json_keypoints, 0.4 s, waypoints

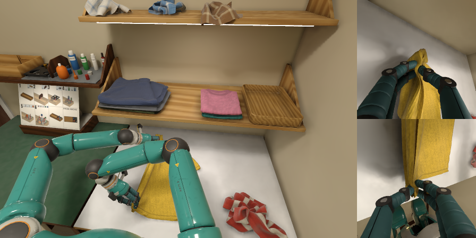R 339 53 860, -1 -46 -89, 0 -89 46, 0, tips 0 -10 145, 12 4 147, -12 5 146. L 688 42 892, 64 -38 -67, 0 -87 50, 0, tips 0 11 146, 12 -6 148, -12 -6 147. Base. Camera -28 -193 1601, 79 11 -60, 14 -99 -1
{"right": {"points": [340.4, 108.4, 966.7, 339.2, 61.5, 855.8, 339.2, 43.8, 865.1], "thumb": [0.0, -10.5, 145.0], "index": [11.5, 4.0, 146.8], "middle": [-11.5, 4.5, 146.4]}, "left": {"points": [611.2, 88.6, 972.0, 687.7, 33.7, 897.0, 687.7, 51.2, 887.0], "thumb": [0.0, 11.3, 146.5], "index": [11.5, -6.2, 148.3], "middle": [-11.5, -5.8, 147.1]}, "base": [0.0, 0.0, 0.000]}

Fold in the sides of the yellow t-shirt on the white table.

{"right": {"points": [339.2, 126.6, 960.0, 338.4, 77.8, 849.9, 338.5, 60.2, 859.5], "thumb": [0.0, 16.6, 129.1], "index": [11.5, -18.1, 134.7], "middle": [-11.5, -16.3, 134.8]}, "left": {"points": [612.1, 109.4, 969.3, 687.7, 52.3, 894.9, 687.8, 69.4, 884.6], "thumb": [0.0, -20.2, 127.7], "index": [11.5, 20.5, 133.7], "middle": [-11.5, 17.8, 134.2]}, "base": [0.2, 0.0, 0.000]}
